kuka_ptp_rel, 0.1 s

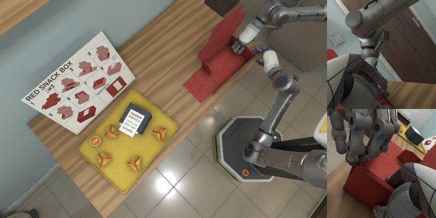R joints 38 47 -46 107 82 -65 -37, 567 -149 25, 0 1 -100, 4 100 1, 3, tips 18 43 131, 24 62 134, 6 63 133, -11 63 130. L joints 11 6 -63 116 -30 -58 41, 465 -138 88, 46 -29 -84, -71 46 -54, 29, tips 15 -28 134, 25 -73 136, 6 -73 135, -11 -74 131. Torso joints 777. Base. Camera 460 568 939, 18 -18 -97, -71 -71 0

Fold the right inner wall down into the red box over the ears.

R: GRIP(0.0)
R: SET_thumb({thumb_x -1.0, thumb_y -3.0, thumb_z 2.7})
R: SET_index({index_x 0.2, index_y 1.1, index_z 0.9})
R: SET_middle({middle_x 0.3, middle_y 2.3, middle_z 0.4})
R: SET_ring({ring_x -1.0, ring_y 1.3, ring_z 0.1})
L: PTP_REL {A1 0.16, A2 0.04, A3 0.21, A4 -0.08, A5 0.26, A6 0.09, A7 -0.06}
L: GRIP(28.8)
